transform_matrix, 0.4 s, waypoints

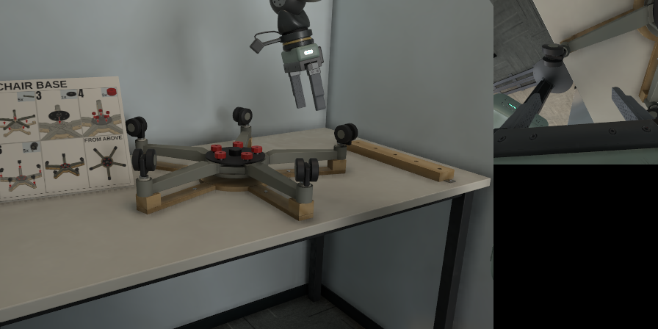R 543 49 243, -25 -6 -97, 73 -67 -15, 110. Camera 75 974 427, 54 -79 -30, -82 -57 1
matrix: 0.642 0.726 -0.246 0.543 0.739 -0.672 -0.055 0.049 -0.206 -0.146 -0.968 0.243; gripper: 0.110

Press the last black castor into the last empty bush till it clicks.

matrix: 0.495 0.856 0.151 0.658 0.792 -0.516 0.326 0.017 0.357 -0.042 -0.933 0.255
